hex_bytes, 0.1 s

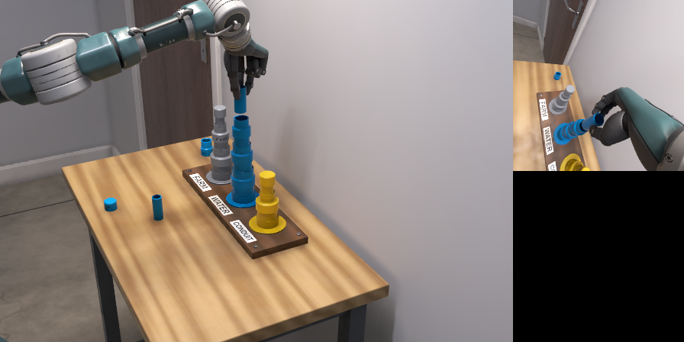R -40 513 1329, -1 100 0, 34 1 94, 18, tips 15 30 124, 24 63 125, 6 62 125, -10 43 56, -22 42 51. Base. Camera 796, -1 47 88, 100 1 0

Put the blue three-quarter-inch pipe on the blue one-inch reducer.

800804826800800800F8E800800800800800800800800800800800800800800800800800800
